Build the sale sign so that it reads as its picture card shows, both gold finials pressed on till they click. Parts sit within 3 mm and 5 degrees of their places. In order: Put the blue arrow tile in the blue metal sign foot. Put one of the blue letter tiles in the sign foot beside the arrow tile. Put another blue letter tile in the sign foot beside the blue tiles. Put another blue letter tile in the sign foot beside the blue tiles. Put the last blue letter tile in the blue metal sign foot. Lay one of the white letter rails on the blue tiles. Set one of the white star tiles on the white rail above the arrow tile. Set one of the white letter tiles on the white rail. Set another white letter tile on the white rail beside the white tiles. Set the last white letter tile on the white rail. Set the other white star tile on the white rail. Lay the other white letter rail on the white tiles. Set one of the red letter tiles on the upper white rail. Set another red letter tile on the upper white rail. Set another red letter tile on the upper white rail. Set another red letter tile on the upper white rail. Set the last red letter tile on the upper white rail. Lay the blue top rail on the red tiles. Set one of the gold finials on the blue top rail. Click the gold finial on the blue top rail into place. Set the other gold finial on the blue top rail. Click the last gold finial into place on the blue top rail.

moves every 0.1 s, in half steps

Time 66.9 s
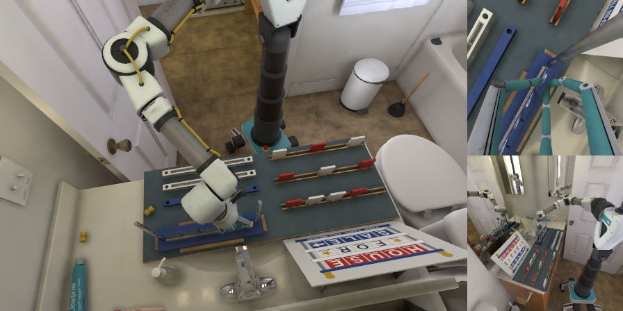C562 R500707300530595507516502401002t500490697i504505696m496505697e439597369

R502496504498500499500
hold
Rt500527488
hold
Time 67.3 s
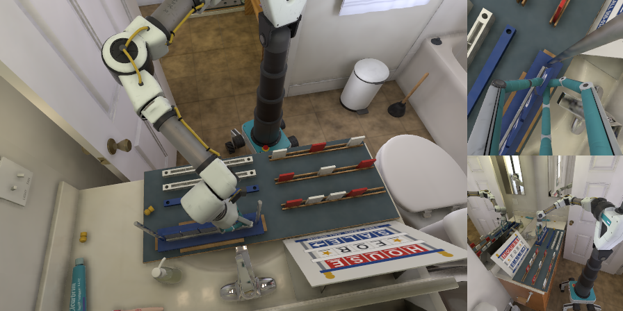C562 R500707300531595507516502401002t500490697i504505696m496505697e439597369

R500498506498502499500
R499502507
R499508507498502499500t500528488
R499516504
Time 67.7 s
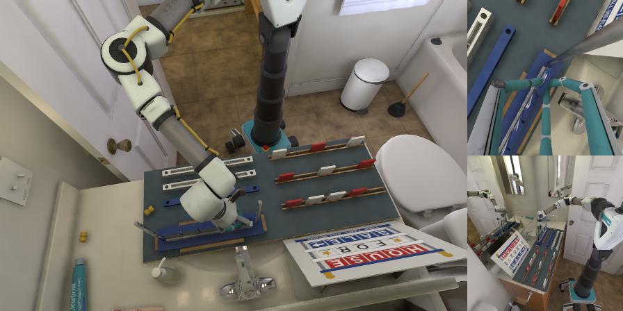C562 R499708300531595506515501401002t500490697i504505696m496505697e438597370

R500520503
R502522504
Rt500527488
hold
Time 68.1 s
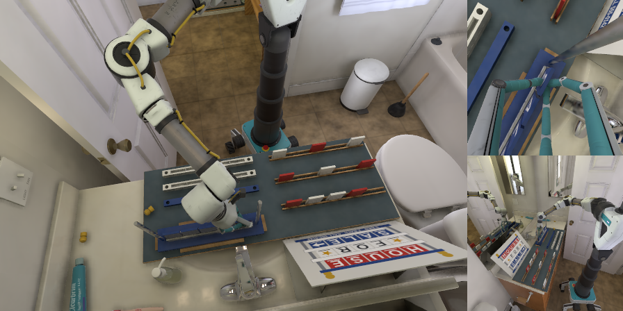C562 R499711300532595506515501401002t500490697i504505696m496505697e439599369

R500498503
hold
Rt500528488
R502498504t500521492i477484488m523484488
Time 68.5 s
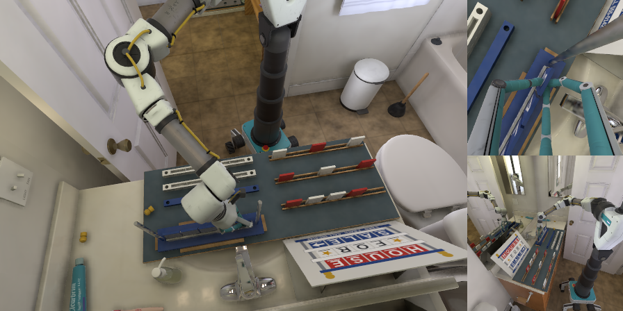C562 R499711300532595506515501401002t500490697i504505696m496505697e439599369

Rt500507498i492495497m508494497
Rt500499500i501500500m499500500
Rt500499500i501501500m499501500
Rt500499500i501501500m499501500
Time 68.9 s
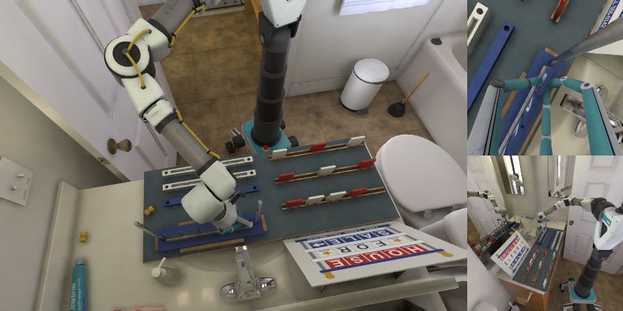C562 R499711300532595506515501401007t500488698i506507697m494507697e439599369

Rt500499500i501501500m499501500
Rt500494500i506502500m494502500
Rt500492500i508503501m491503501
Rt500494501i509502502m491502502
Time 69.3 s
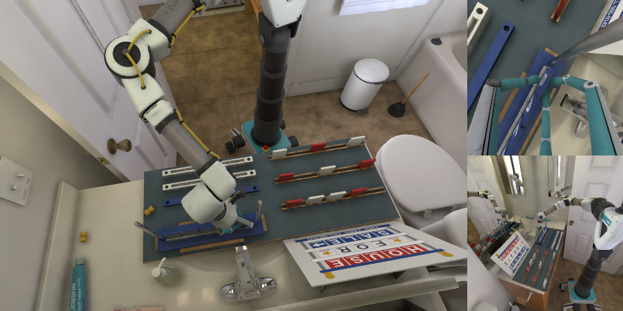C562 R499712300531595506515501401020t500481698i512509697m487509698e439599369

Rt500498501
R500494503t500500501i504501501m497501501
R499478502i502501501
R497456500
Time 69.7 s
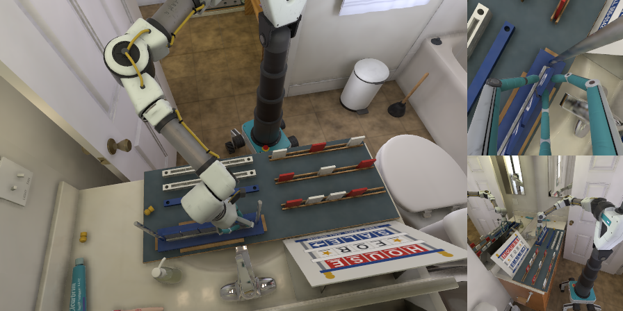C562 R499710300531595506515501401027t500480699i517510699m483510699e439599369

R493430502m499500500e482472509
R488416514499500502500t500497500i503501500m496501500e469464521
R478426547498500506500t500491500i508504500m492504500e450464537
R468450581498500512500t500486500i512507500m488507500
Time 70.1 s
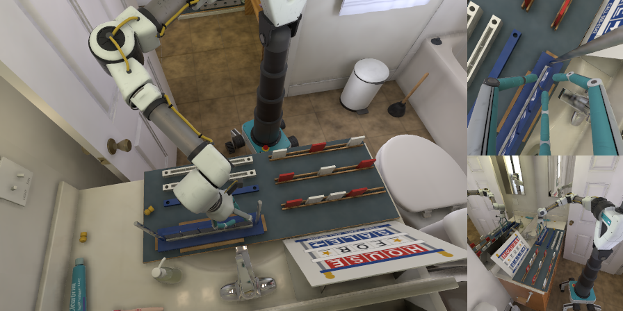C562 R496697304529595505515500401039t500474699i523513700m478513699e433593373

R460480608498500514500
R455502617498500514500i505503500
R454522616497498516500
R452534612497498516500
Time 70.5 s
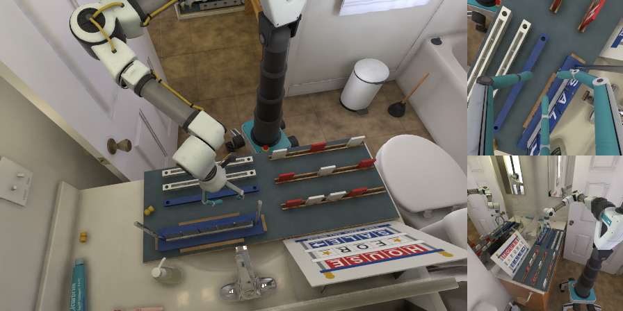C562 R487699323520598503515500401056t500465699i530517700m470517699e421590385

R450544607499500517500
R447550605500500516500
R446552604497500516500
R446554604497500516500
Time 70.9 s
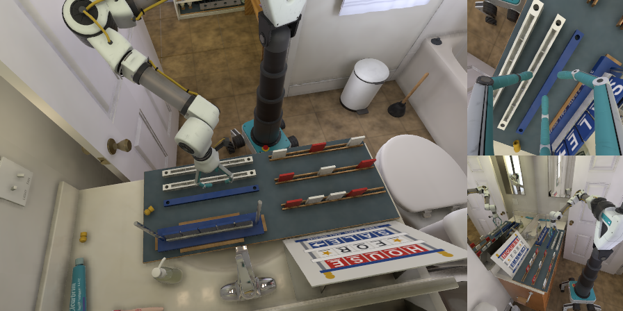C562 R477708341510599501515500401056t500465699i530517700m470517699e414588395

R447554602497500516500
R450552599498498514500
R458542583498498512500
R468530562499500510500
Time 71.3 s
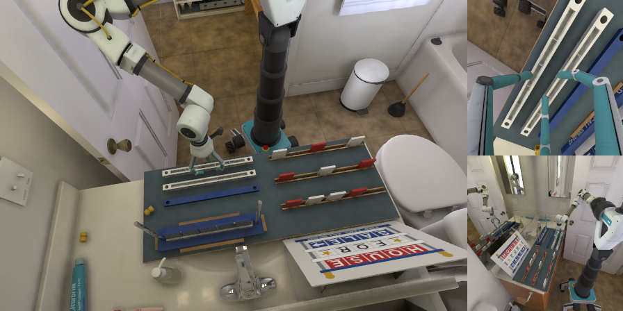C562 R468717357502600500516500401056t500465699i530517700m470517699e411587401

R482516537
R493508518500500503500
hold
R502498504
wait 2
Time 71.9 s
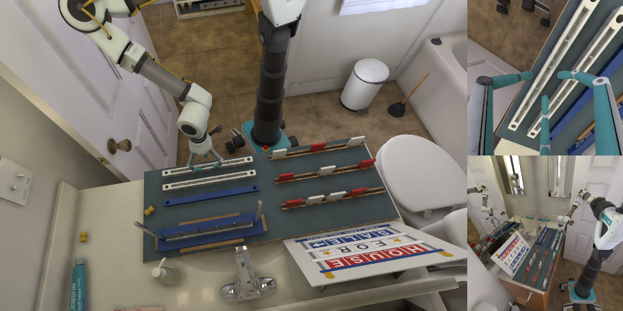C562 R466719360500600500516500401056t500465699i530517700m470517699e410587403

hold
R502516501
R500532500
R499544502
R500544500499502502500
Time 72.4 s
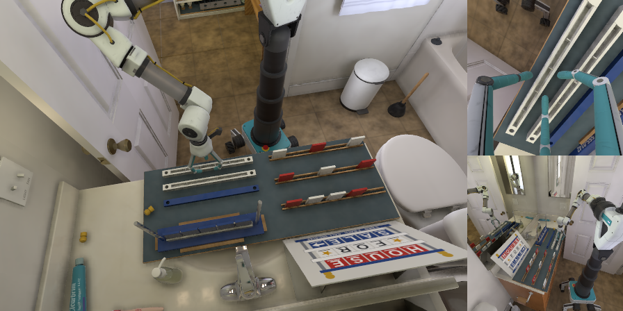C562 R466723360500600500516500401056t500465699i530517700m470517699e411589400

R500530503
hold
hold
Rt500502500i497498500m502499500
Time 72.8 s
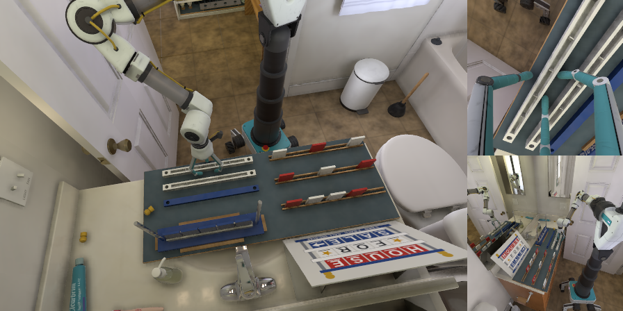C562 R466728360499600500515500401056t500465699i530517700m470517699e413591398

Rt500508500i493496500m507496500
Rt500512500i489494500m510494500
Rt500511500i489494500m510494500
Rt500511500i490494500m510494500
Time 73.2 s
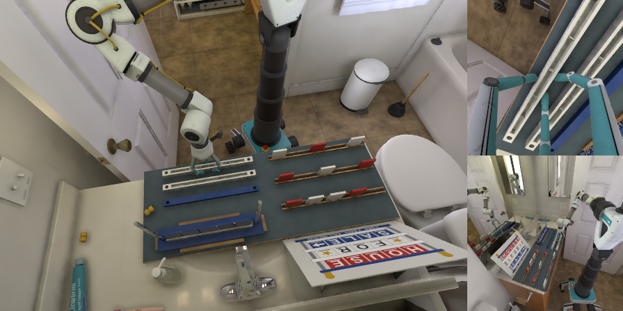C562 R466728360500600500515500401034t500477699i520512700m479512700e413591398

Rt500511497i486491495m514492495
Rt500528488i468479483m533480483
R502498501t500544478i453469468m546470469
R502494501t500544478i458470470m541471471
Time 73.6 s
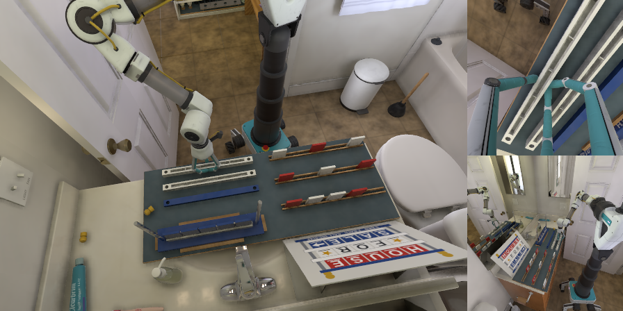C562 R466728360499600500515500401015t500479698i504510695m496510694e413591398

R502474501t500546479i460469471m539470473
R502448501t500545479
R502416488i460468471
R504394474
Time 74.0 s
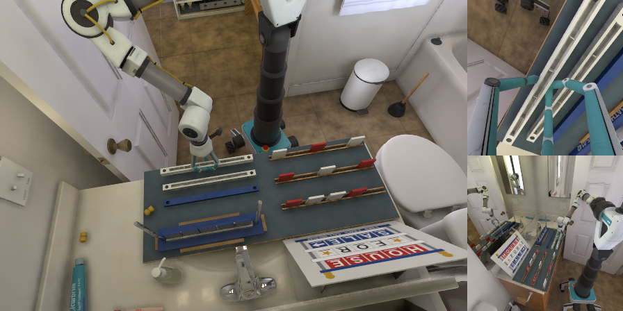C562 R466720359499600500515500401015t500481697i504511695m497511694e411588401

R505386451
R505388436503500500500
R507392424
R507392421
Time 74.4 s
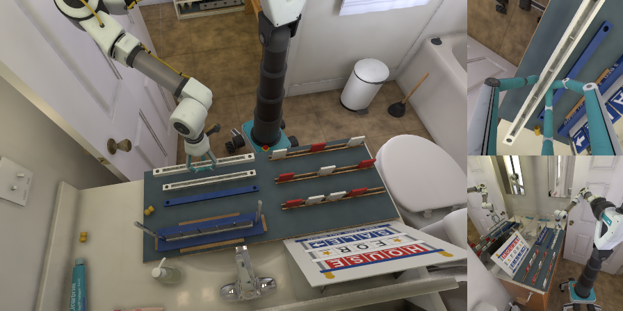C562 R466701348500600500515500401015t500481697i504511695m497511694e409584404

R507394421
R507394421502500501500
R507394421
R506394419
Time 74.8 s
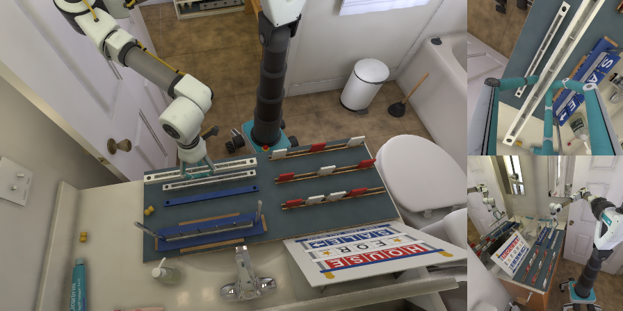C562 R467683334500600501515501401015t500481697i504511695m497511694e411584401

R505394420
R506396419502500501500
R507400414
R510410406
